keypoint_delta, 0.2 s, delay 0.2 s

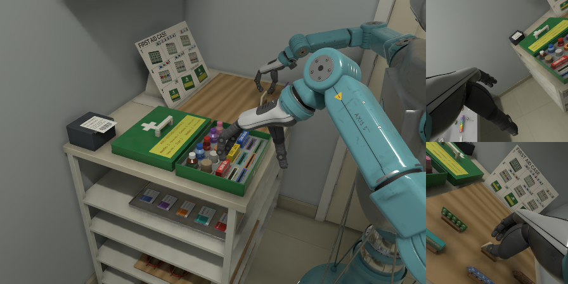R 243 580 1289, 0 100 -1, -92 1 39, 19, tips 15 30 124, 21 64 125, 4 64 125. L 97 387 536, 0 100 0, 97 0 -26, 96, tips 15 12 123, 21 -106 124, 4 -106 125. Base. Camera 680, 2 55 83, 100 -4 0

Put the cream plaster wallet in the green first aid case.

R506510539495500502503500499t500501500i500500501m500500500 L500500500 B500500500
